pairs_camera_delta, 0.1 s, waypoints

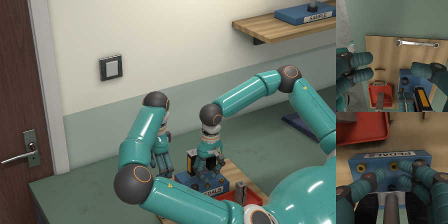R 138 215 1650, 2 88 48, -90 22 -38, 16, tips 0 -17 145, 12 16 146, -12 16 146. L -31 183 1478, 1 88 48, -44 -43 79, 46, tips 0 32 129, 12 -31 131, -12 -31 131. Base. Camera 1962, -1 -87 -49

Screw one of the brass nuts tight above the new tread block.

R: position x=+0 y=-1 z=+0 rotation rx=-0.1 ry=-0.8 rz=-0.1 grip=+1 thumb thumb_x=+0 thumb_y=+0 thumb_z=+0 index index_x=+0 index_y=+0 index_z=+0 middle middle_x=+0 middle_y=+0 middle_z=+0 | L: position x=+0 y=-1 z=+0 grip=+1 thumb thumb_x=+0 thumb_y=+0 thumb_z=+1 index index_x=+0 index_y=+0 index_z=+0 middle middle_x=+0 middle_y=+0 middle_z=+0 | base forward=+0 left=+0 turn_left=+0.0
